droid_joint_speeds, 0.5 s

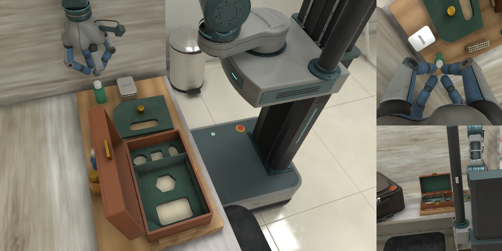R joints -14 22 16 116 0 48 -26, 561 -10 157, 0 0 -100, 95 31 0, 19, tips 0 -20 154, 18 0 152, 0 18 152, -18 0 152. Torso joints 583. Base. Camera 503 662 698, -21 -59 -78, -96 27 5

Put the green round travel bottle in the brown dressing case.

[0.01, 0.00, 0.04, 0.00, 0.00, -0.04, -0.01, 0.76, 0.000, 0.000, 0.000, 0.000, 0.000, 0.000, 0.000, 0.000, 0.000, 0.000, 0.000, 0.000, 0.000, 0.000, 0.000, 0.000]
